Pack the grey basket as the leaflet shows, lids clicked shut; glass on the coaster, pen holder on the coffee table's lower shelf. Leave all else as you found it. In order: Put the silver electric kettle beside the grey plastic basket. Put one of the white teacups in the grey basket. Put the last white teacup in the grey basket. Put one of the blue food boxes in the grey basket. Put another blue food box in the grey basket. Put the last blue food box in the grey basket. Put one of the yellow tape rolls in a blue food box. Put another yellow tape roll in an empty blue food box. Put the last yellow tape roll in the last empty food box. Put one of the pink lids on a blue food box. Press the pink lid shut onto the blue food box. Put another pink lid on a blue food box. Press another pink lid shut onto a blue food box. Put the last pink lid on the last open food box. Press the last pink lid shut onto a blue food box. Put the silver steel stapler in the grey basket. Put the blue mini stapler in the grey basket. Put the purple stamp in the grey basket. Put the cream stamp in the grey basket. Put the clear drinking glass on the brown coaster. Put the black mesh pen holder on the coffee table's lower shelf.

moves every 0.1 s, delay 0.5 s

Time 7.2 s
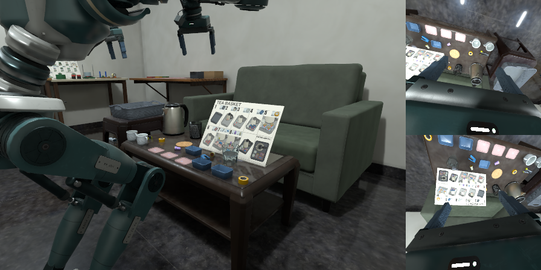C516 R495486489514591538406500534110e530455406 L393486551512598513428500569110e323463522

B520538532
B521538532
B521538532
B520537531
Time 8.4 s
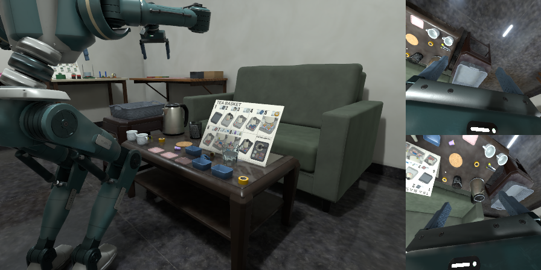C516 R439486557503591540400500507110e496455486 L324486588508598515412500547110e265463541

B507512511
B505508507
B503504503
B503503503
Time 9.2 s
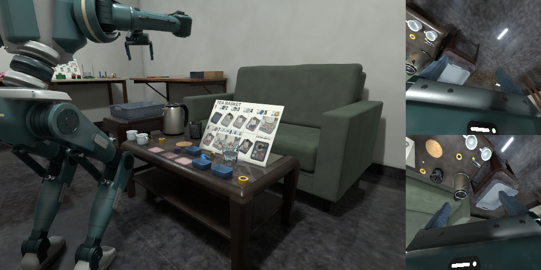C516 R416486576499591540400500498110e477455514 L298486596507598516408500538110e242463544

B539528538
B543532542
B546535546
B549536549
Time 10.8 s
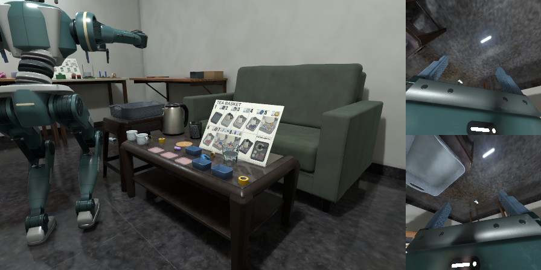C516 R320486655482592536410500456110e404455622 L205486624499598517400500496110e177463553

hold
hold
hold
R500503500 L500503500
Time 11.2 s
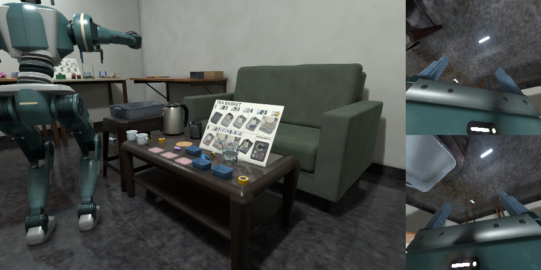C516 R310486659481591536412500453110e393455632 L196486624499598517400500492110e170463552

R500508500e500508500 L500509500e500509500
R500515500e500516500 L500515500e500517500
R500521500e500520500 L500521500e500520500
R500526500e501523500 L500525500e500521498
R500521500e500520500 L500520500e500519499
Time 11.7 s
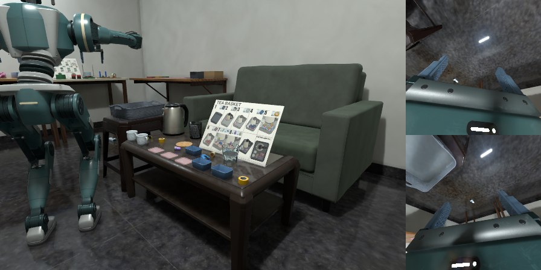C516 R311486659481591536412500453110e393455632 L197486624498598517400500492110e170463552

R500517500e500516500 L500517500e500516500
R500516500e500516500 L500517500e500517500
R500516500e500517500 L500517500e500517500
R500516500e500517500 L500516500e500516500
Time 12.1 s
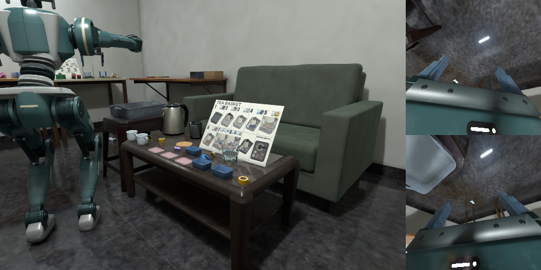C516 R311492659481591536412500453110e393461632 L197493624498598517400500492110e170469552

R500516500e500516500 L500516500e500516500
R500516500e500515500 L500515500e500516500
R500515500e500515500 L500515500e500516500
R500514500e500515500 L500515500e500515500
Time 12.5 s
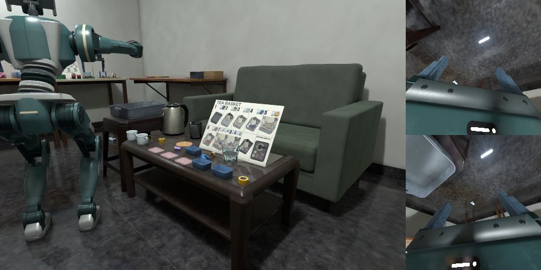C516 R311501659481591536412500453110e394469632 L197502624498598517400500492110e170477551

R500515500e500515500 L500515500e500514500
R500515500e500515500 L500514500e500514500
R500514500e500514500 L500513500e500514501
R500513500e499515501 L500514500e500516501
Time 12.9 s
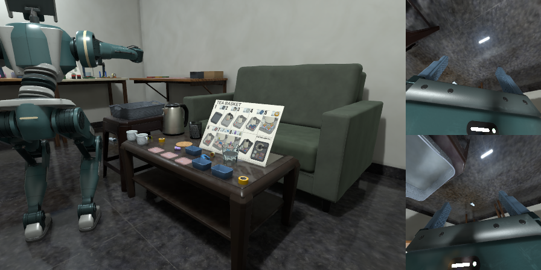C516 R311508659481591536412500453110e394476632 L197509624498598517400500492110e170485551

R500510500e499514501 L500511500e500515502
hold
hold
R500500500
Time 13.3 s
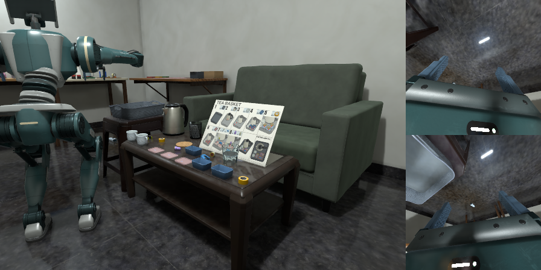C516 R311515659481591536412500453110e394483632 L197515624498598517400500492110e170491551

hold
hold
R511502499500502500460
R523504498499504499500
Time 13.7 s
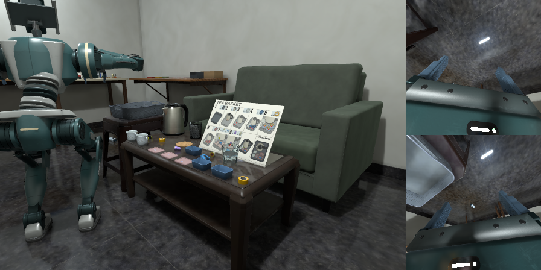C516 R311519659481591536412500453110e393488632 L197520624498599517400500492110e170497552

R537506497498506499500
R548508496497509499500
R556509495496512499500
R559509494496514498500
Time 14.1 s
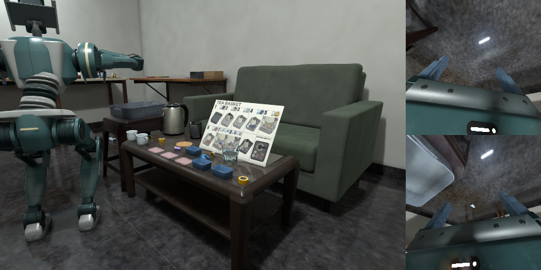C516 R311519659481591536412500453110e393488632 L197520624498598517400500492110e170496552

R561510494495516498500
R561510494494517499500
R560510493494518499500
R561510494494519499500
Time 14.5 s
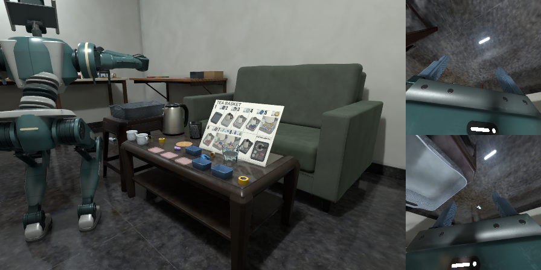C516 R326522658485593535408500461079e405489623 L197520624498598517400500492110e170496552

R561510494493520499500
R561510493493520500500
R560510493494520501500
R559509493494520501500
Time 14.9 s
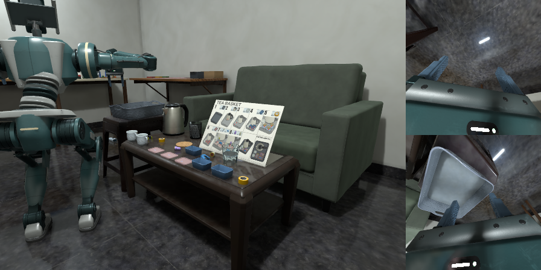C516 R353526655494595530401499484070e421488605 L197520624498598517400500492110e170496552

R559509493494520501500e505497474
R560510493494519502500e503498478
R560510493494518502500e502498483
R559510493495517502500e501498487
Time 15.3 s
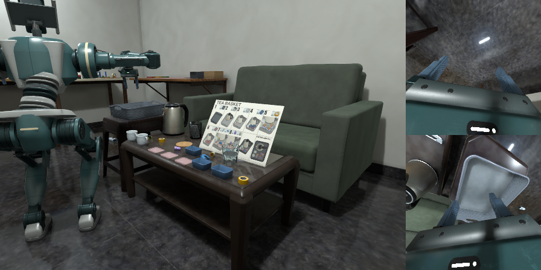C516 R380530652503598521401500514070e429486586 L197520624498598517400500492110e170496552

R558509494496516502500
R558509494496514502500
R553509495497512502500
R546507496498509501500
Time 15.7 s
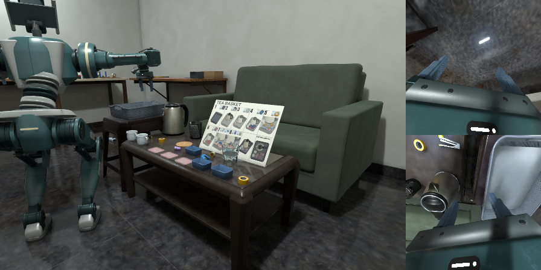C516 R406534649504599511410499543070e432483573 L197520624498598517400500492110e170496552

R534505497499506501500
R522504498499504500500
R511502500
hold
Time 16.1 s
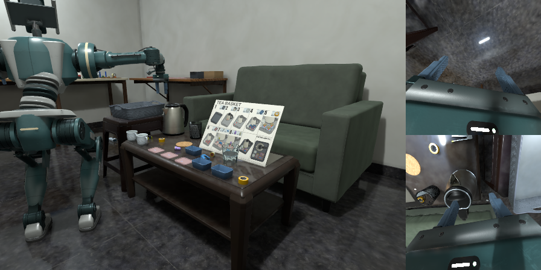C516 R433538646502600502423500564070e432482570 L197520624498598517400500492110e170496552

hold
hold
R506508506503500497500
R512517513506500495500
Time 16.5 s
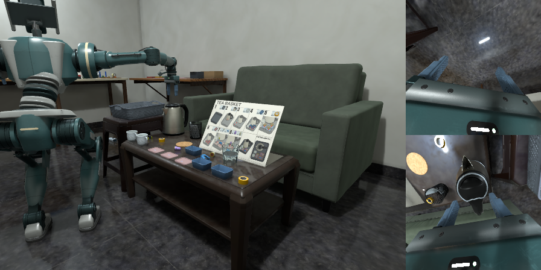C516 R448541644500600500430500572070e432482571 L197520624498598517400500492110e170496552

R515523517508499493500
R515526517509499491500
R512528514508500492500
R508528510505500496500
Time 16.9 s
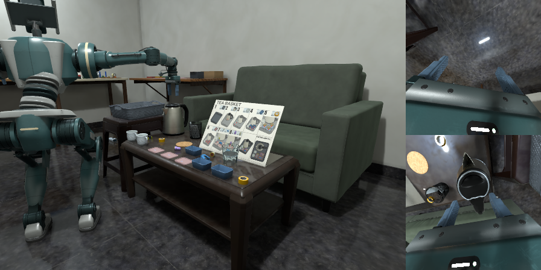C516 R450541645501600501430500572070e432482572 L197520624498598517400500492110e170496552

R506526506502500498500
R504524504
R503523504
R504523504
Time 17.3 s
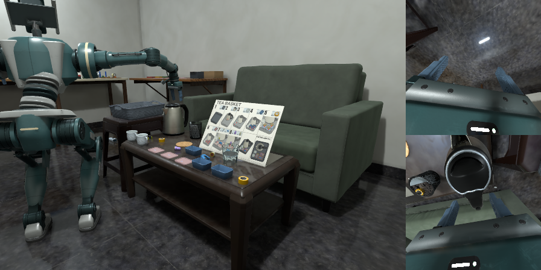C516 R456552652512599512430500571070e431483573 L197520624498598517400500492110e170496552

R503521503
R502518502
R502510501
hold
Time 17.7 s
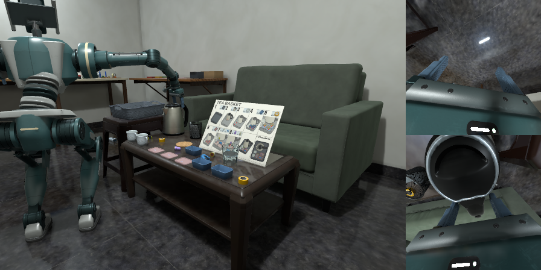C516 R458564654515598515430500571070e431484578 L197520624498598517400500492110e170496552

R500500500
R500500500500500500463
hold
hold
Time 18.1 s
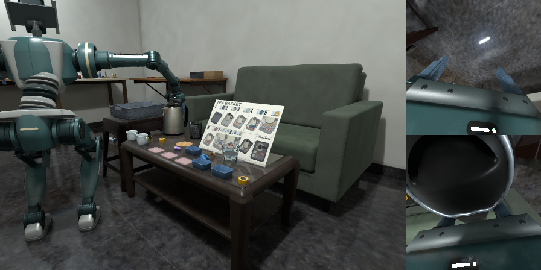C516 R460572656515598515430500571070e430486583 L197520624498598517400500492110e170496552

hold
hold
hold
hold
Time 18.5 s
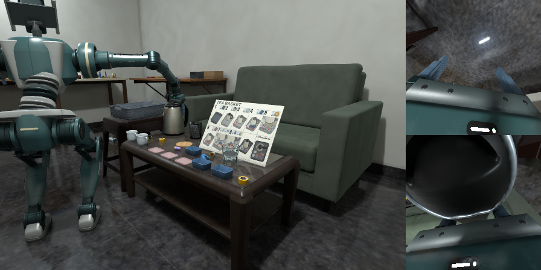C516 R460572656515598515430500571059e430487583 L197520624498598517400500492110e170496552

hold
R499491500
R499481500
R500468500e503498487
R500459500
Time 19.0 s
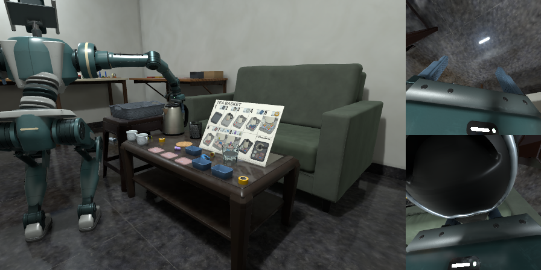C516 R460572656515598515430500571046e430487583 L197520624498598517400500492110e170496552

R500454500
R500452500
R500451500
R499451501500501501500
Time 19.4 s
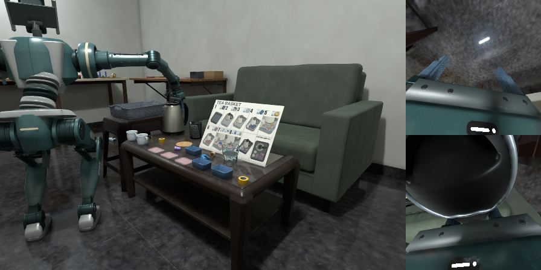C516 R460567656516598515430500571046e430486582 L197520624498598517400500492110e170497552

R495453503500506501500
R490456506500511501500
R479463513500516501500
R470471519500520500500
